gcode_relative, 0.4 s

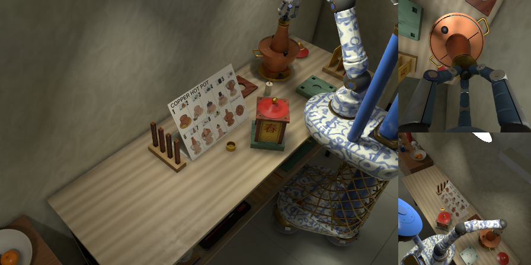R 568 -172 362, 18 1 -98, 98 -9 18, 17, tips 0 -15 146, 16 9 146, -14 9 147. Base. Camera -327 1377 1339, 48 -48 -73, -71 -70 0

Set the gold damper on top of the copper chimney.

G91 G1 X-3.0 Y3.1 Z-3.7 A0.0 B0.0 C0.0 S2.6
